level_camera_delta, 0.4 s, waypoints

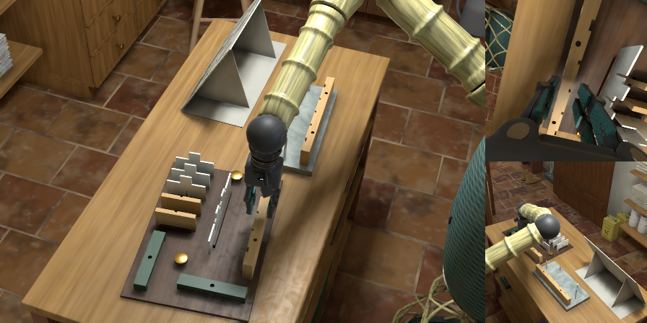R 71 1319 1144, -1 100 0, -98 -1 22, 37. Camera 1415, 1 72 70, 100 -2 0

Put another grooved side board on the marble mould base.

R501533501500499500500
